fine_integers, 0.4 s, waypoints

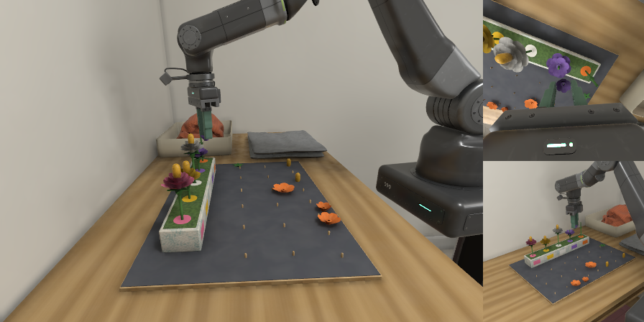R 666 -169 156, -1 0 -100, 31 -95 0, 29. Camera 673 522 309, -14 -94 -33, -99 16 -3
66595,-16943,15634,31013,4908,-155,2924

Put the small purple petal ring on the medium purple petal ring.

69134,-15385,15158,30828,6129,-86,2881
